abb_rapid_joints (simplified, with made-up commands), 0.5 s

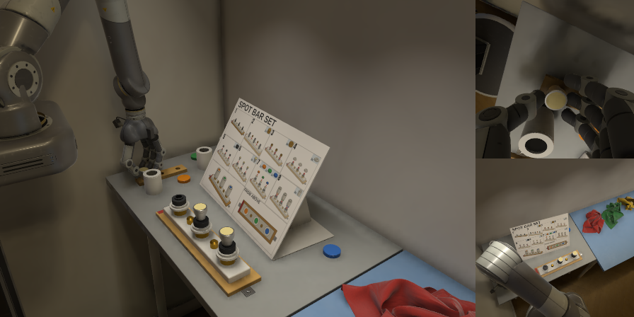R joints -37 44 1 125 -8 12 15, 379 256 48, 0 0 -100, 91 42 0, 30, tips 0 -26 175, 30 22 178, 0 27 178, -30 23 177. Torso joints 868. Camera 76 -922 664, 43 78 -45, 87 -49 -2
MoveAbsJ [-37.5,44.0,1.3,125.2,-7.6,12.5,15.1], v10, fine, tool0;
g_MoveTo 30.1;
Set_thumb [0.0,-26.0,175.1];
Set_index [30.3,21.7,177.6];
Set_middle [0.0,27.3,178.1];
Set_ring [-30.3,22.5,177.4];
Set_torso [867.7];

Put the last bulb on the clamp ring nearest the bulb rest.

MoveAbsJ [-37.0,39.3,1.7,126.7,-8.3,16.3,13.8], v80, fine, tool0;
g_MoveTo 15.0;
Set_thumb [0.0,-21.5,174.2];
Set_index [30.3,21.0,177.6];
Set_middle [0.0,20.5,176.4];
Set_ring [-30.3,20.4,177.3];
